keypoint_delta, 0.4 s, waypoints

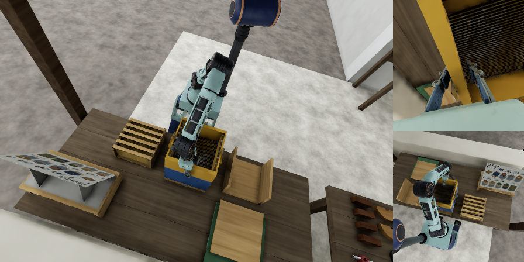R 110 970 381, 19 98 -1, 28 -5 96, 46. Base. Camera 1228, 12 83 54, 99 -15 0

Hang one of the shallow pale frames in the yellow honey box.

R499374500503499500503499500 B500500500
